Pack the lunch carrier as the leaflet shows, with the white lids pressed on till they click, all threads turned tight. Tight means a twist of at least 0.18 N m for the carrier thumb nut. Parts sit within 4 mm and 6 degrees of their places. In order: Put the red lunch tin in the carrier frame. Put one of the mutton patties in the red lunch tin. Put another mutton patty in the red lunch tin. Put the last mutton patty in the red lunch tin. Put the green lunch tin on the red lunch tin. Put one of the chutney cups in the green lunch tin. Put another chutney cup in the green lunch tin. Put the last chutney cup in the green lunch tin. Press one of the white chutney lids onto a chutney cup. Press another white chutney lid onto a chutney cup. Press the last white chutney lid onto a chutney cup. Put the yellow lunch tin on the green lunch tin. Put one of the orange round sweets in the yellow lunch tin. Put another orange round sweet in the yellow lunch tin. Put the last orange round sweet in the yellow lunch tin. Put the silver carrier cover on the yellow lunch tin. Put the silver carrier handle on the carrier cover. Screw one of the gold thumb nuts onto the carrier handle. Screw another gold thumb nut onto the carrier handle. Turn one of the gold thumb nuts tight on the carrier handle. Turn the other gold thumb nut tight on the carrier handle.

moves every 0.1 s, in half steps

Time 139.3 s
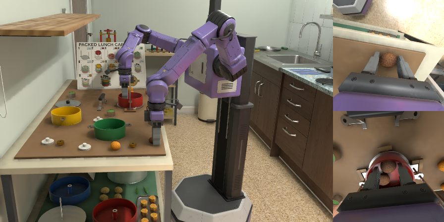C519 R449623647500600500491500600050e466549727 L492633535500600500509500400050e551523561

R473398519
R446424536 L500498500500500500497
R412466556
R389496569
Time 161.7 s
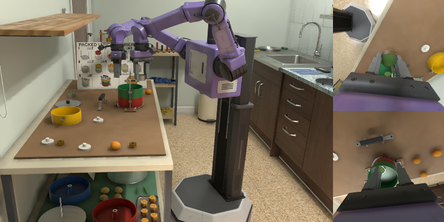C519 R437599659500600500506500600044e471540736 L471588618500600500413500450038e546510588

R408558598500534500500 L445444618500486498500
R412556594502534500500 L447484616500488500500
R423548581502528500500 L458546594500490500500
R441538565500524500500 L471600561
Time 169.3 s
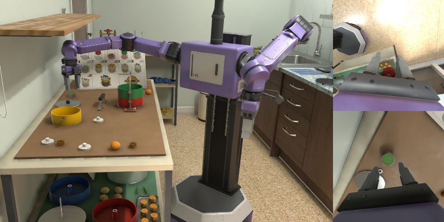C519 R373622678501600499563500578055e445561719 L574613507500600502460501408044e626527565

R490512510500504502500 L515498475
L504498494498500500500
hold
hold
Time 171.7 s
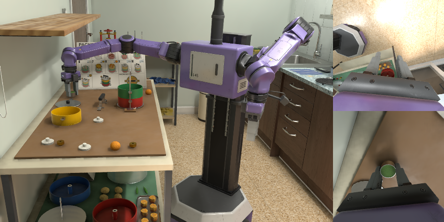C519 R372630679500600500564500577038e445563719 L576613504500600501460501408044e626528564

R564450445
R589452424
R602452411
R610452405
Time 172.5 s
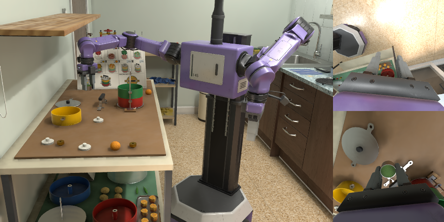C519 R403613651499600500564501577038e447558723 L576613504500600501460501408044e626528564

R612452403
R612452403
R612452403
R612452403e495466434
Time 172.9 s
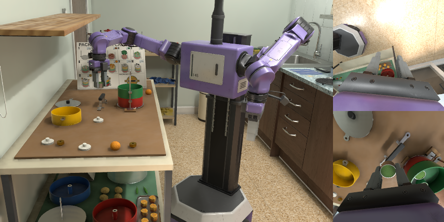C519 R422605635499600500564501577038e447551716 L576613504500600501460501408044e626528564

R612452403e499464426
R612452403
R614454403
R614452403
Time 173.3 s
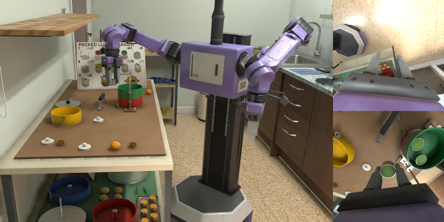C519 R441597619499600500564500577038e447545703 L576613504500600501460500408044e626528564

R614452403
R612452401
R612452401
R612452401
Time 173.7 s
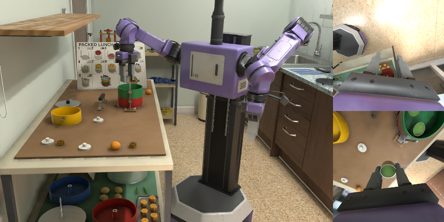C519 R459589603499600500564500577038e451538686 L576613504500600501460500408044e626528564

R610454405
R597462418
R579470435
R548480458
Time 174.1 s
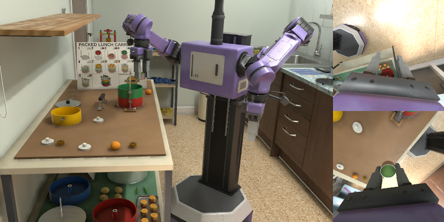C519 R476582588500600500564500577038e459533670 L576613504500600501460500408044e626528564

R523490479
hold
hold
hold
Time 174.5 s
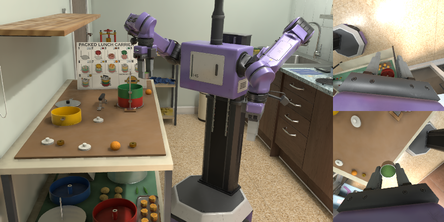C519 R479581586500600500564500577038e461533668 L576613504500600501460500408044e626528564

B500500501
B500500506
B500500516
B500500529
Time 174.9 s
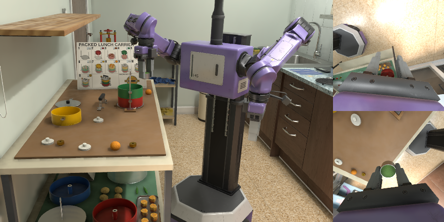C519 R480581584500600499563500578038e461533666 L578612505500600501462501408044e628528565

R504500500 L504500500 B500500542
B500500552
R504500498500498500500 B500500561
B500500569
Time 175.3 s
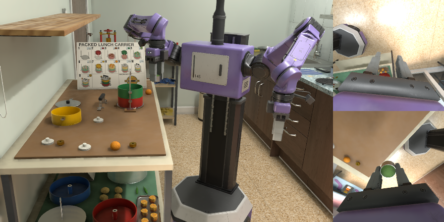C519 R491581574500600499553500584038e463533651 L598613506500600501472501404044e642528574

R502498500 L502498502 B500500576
R502498500 B500500580
L504500502 B500500583
B500500584
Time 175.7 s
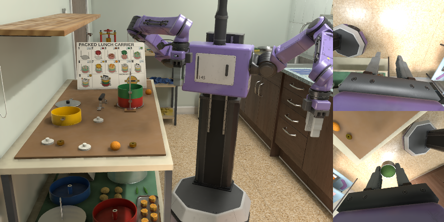C519 R517581557501600500531500595038e470533627 L638613518500600501497501400044e662528592

B500500583
B500500580
B500500575
B500500569
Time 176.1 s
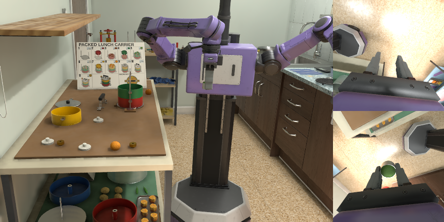C519 R545581548501600500508500600038e483533605 L671613536499600500519501402044e678528615

L498498500 B500500561
B500500551
B500500540
R496500500 L496498498 B500500528
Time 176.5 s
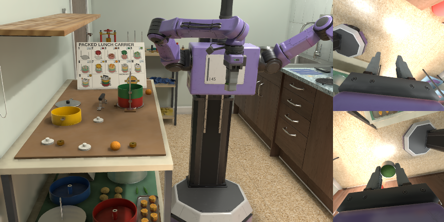C519 R564581545500600500493500600038e494533592 L690613553499600500534500406044e685528631

B500500516
R494500500 L496500496 B502500506
B511500500
B524500499
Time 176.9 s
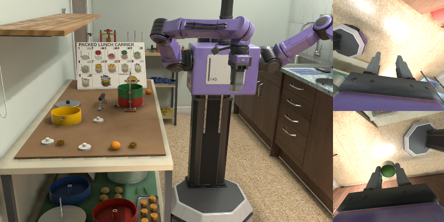C519 R567580544501600500490501600038e496533589 L693612555499600500537500407044e686528633

B538500499
B549500500
B558500500
B564500500
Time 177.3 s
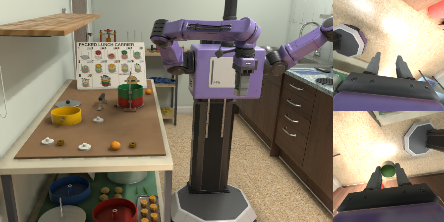C519 R569581525501600500490500600038e498533570 L695613536499600500537500407044e688528614

B567500500
B567500500
B563500500
B557500499
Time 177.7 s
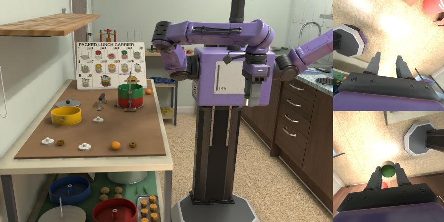C519 R571581498501600500490500600038e500533544 L697613509499600501537501407044e690528588

B548500499
B536500500
B523500500
hold
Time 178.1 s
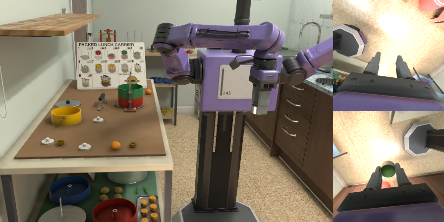C519 R572581483501600500490500600038e501533528 L698613494499600501537501407044e692528572

B502500497
B499500492
B499500486
B499500480
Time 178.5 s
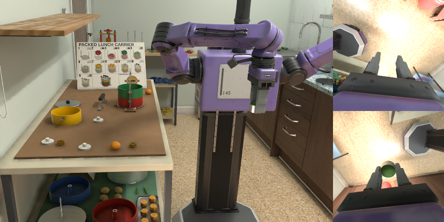C519 R570580483501600500492500600038e500533529 L696612491499600500535500406044e691528569

L498500496 B500500474
R498500500500502500500 B501500468
L498498500 B500500463
B500500458
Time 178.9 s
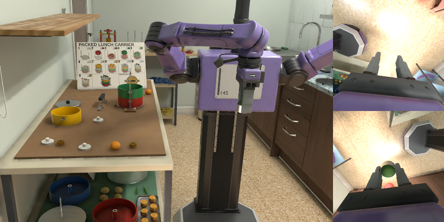C519 R559581484501600500501500600038e493533536 L686612481499600500527501404044e687528560

L498500500 B500500453
R498498502 B500500448
B500500443
B500500439
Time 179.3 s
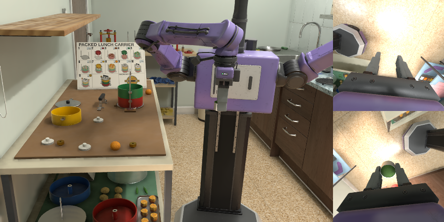C519 R541581488500600500516500599038e484533549 L666613467500600501513501401044e679528545

L498498500 B500500435
R498500500 B500500431
B500500426
L498500500 B500500423
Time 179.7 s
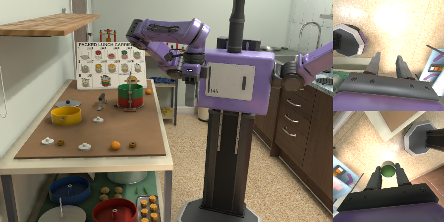C519 R519581497500600500535500594038e474533568 L637612453500600501493501400044e664528526

B500500420
B500500418
B500500415
B500500413
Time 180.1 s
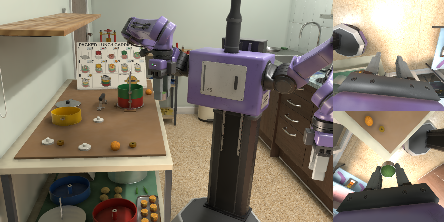C519 R494581514500600500555500583038e467533593 L599613443500600501471501404044e643528508

B500500411
B500500409
B500500408
B500500407
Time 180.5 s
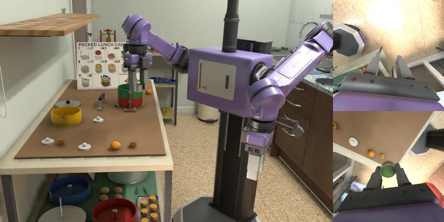C519 R473581538500600499574500567038e467533622 L557613443500600501447501415044e615528495

B500500407
B500500407
B500500407
B500500408
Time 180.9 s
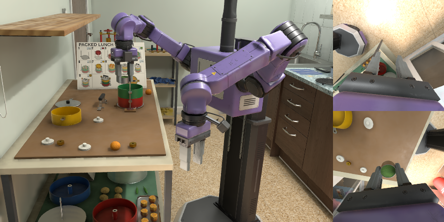C519 R458581568500600499589500545038e474533650 L514613454500600501427501432044e585528489

B500500409
B500500411
B500500412
B500500415
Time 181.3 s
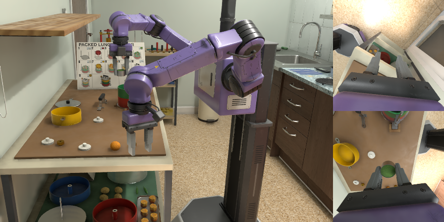C519 R451581599500600499598500521038e488533675 L477613475500600501412501452044e554528492

B500500417
B500500420
B500500423
B500500427
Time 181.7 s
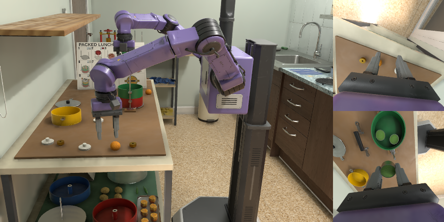C519 R452581625500600499600500501038e505533694 L453613498501600500404501471044e528528500

B500500431
B500500435
B500500439
B500500444
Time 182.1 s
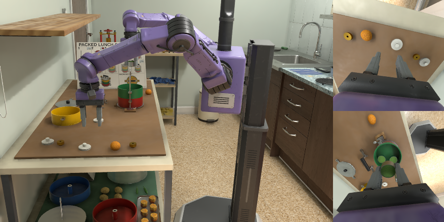C519 R458581651500600499598500480038e522533706 L432613527501600500400501492044e509528511

B500500448
L502500498 B500500453
B500500458
R500500498 B500500464
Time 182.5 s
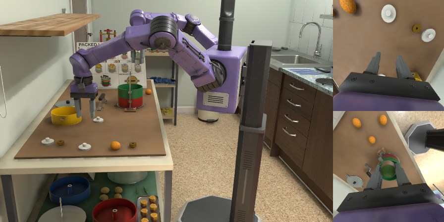C519 R465581667500600499594500467038e536533713 L422613548501600500400501505044e496528521

B500500469
B500500475
R500498498 L500500498 B500500481
B500500486
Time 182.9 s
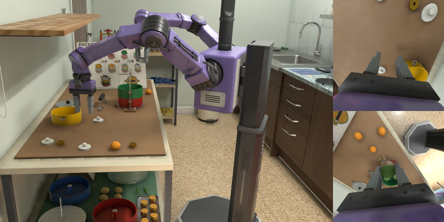C519 R469581675500600499592500460038e543533715 L418613559501600500401501512044e490528528

R500498498 L502498496 B500500492
hold
hold
hold
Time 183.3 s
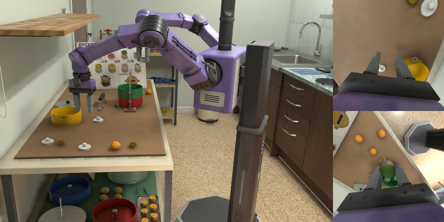C519 R471581677500600500591500458038e545533716 L418612562501600500401501514044e489528529

L500500500
R500500500
hold
hold
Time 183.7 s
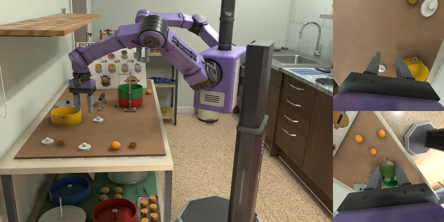C519 R471581677500600500591500458038e545533716 L418612562501600500401501514044e489528529

R493502474 L485504481
R482506449 L466508461
R464520415 L443516432500502500500
R449538396 L424522411
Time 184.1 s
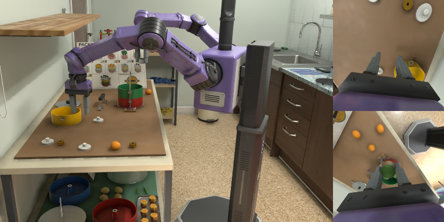C519 R468582670499600500591500458038e541533712 L413613557501600500401501515044e487531528

R446568402 L413524398
R452596420 L409524396500502500488
R468622451 L414522400498504502500
R483632475 L420522409
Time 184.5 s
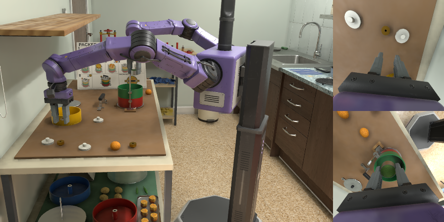C519 R460593656500600500591500459038e530540702 L400617541501600501401501516032e479541529

R494620492 L439526431
R500598498 L460530454
R500570500 L481524477
R502548500
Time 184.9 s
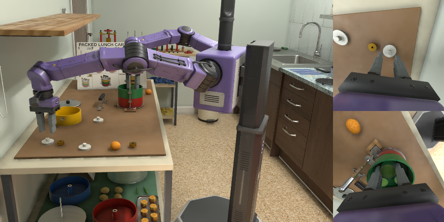C519 R459614654500600500591500458038e526549704 L390622529501600500401501517032e472552533

R502526500
hold
hold
hold
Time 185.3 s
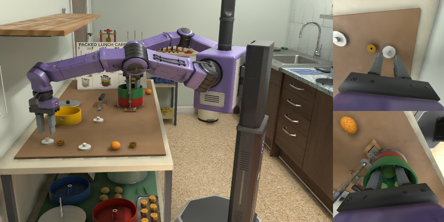C519 R459617654500600500591500458038e526551704 L390623529500600500401500517032e472552533

R500498500500500500506 L498516500
L498534500
L498548500
R500498500 L498548500
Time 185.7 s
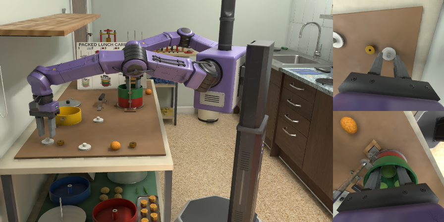C519 R459617654500600500591500458044e526551704 L390627529500600500401500517032e471554534

R500480500 L500532500
R500456502 L500516500500500500468
R500416502
R502388502
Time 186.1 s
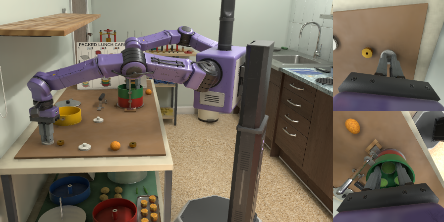C519 R459611654500600500591500458044e527548704 L389631529500600500401500517013e471556534

R500368500
R502362502
R507370516
R516388535
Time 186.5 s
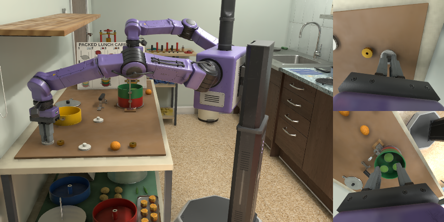C519 R459588655499600500591500458044e530538700 L389631529500600500401500517013e471556534

R527438565
R534488591
R541538606
R543564612500502500510
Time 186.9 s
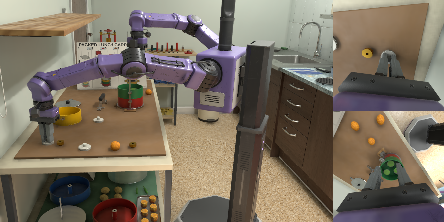C519 R464582668499600500591501458044e538534709 L389631529500600500401500517013e471556534

R543578612
R543582612
R541590606
R538598598
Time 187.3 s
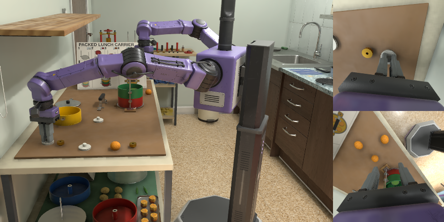C519 R471594685499600499591501458054e548541724 L389631529500600500401500517013e471556534

R532612581
R525620561
R516612537
R509592520
